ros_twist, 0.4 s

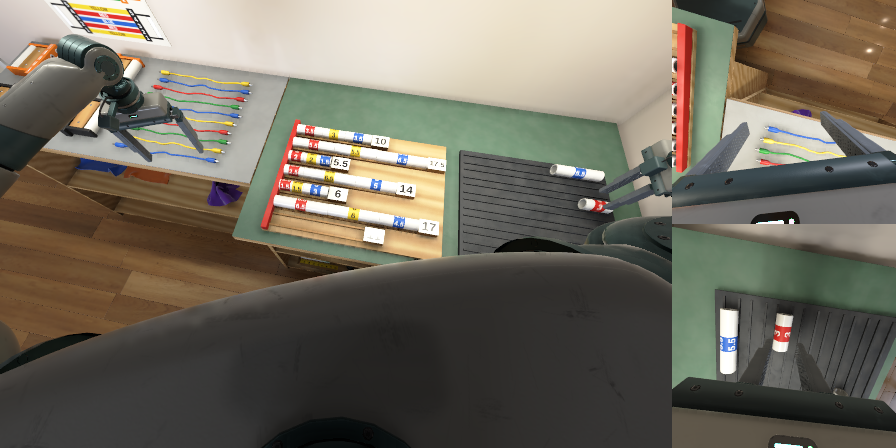R 288 -836 885, 0 1 -100, -92 39 0, 42. L 649 327 948, 0 0 -100, 0 100 0, 128. Base. Head -12 68. Camera 111 -14 1534, 37 -8 -93, -21 -98 0

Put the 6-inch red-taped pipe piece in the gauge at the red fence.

right_twist: {linear: {x: -0.004, y: -0.014, z: -0.005}, angular: {x: 0.00, y: 0.00, z: 0.00}}
right_gripper: {position: 0.042}
left_twist: {linear: {x: 0.000, y: 0.000, z: 0.000}, angular: {x: 0.00, y: 0.00, z: 0.00}}
left_gripper: {position: 0.128}
cmd_vel: {linear: {x: 0.000, y: 0.000}, angular: {z: 0.000}}
head: {pan: 0.00, tilt: 0.00}
